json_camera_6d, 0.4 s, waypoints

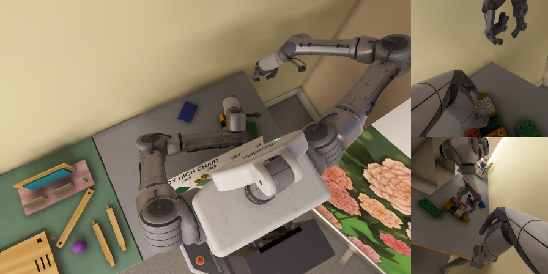R 254 -256 1369, -4 32 95, -97 21 -11, 15, tips 16 29 122, 18 73 123, 7 47 80, -11 43 71. L 135 -117 1402, 16 26 95, 28 91 -29, 27, tips 14 -21 134, 16 -81 135, 7 -47 79, -11 -44 70. Base. Camera 1335, 4 -33 -94
{"right": {"position": [0.254, -0.256, 1.369], "rotation": [0.232, 0.924, -0.304, -0.972, 0.208, -0.111], "gripper": 0.015, "thumb": [0.016, 0.029, 0.122], "index": [0.018, 0.073, 0.123], "middle": [0.007, 0.047, 0.080], "ring": [-0.011, 0.043, 0.071]}, "left": {"position": [0.135, -0.117, 1.402], "rotation": [0.946, -0.317, -0.070, 0.284, 0.913, -0.294], "gripper": 0.027, "thumb": [0.014, -0.021, 0.134], "index": [0.016, -0.081, 0.135], "middle": [0.007, -0.047, 0.079], "ring": [-0.011, -0.044, 0.070]}, "base": [0.000, 0.000, 0.000]}

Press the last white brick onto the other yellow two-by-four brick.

{"right": {"position": [0.254, -0.256, 1.369], "rotation": [0.232, 0.924, -0.304, -0.972, 0.208, -0.110], "gripper": 0.014, "thumb": [0.016, 0.029, 0.122], "index": [0.018, 0.073, 0.123], "middle": [0.007, 0.047, 0.079], "ring": [-0.011, 0.043, 0.071]}, "left": {"position": [0.130, -0.170, 1.353], "rotation": [0.946, -0.317, -0.070, 0.284, 0.912, -0.295], "gripper": 0.027, "thumb": [0.014, -0.021, 0.134], "index": [0.016, -0.081, 0.135], "middle": [0.007, -0.047, 0.080], "ring": [-0.011, -0.044, 0.071]}, "base": [0.000, 0.000, 0.000]}
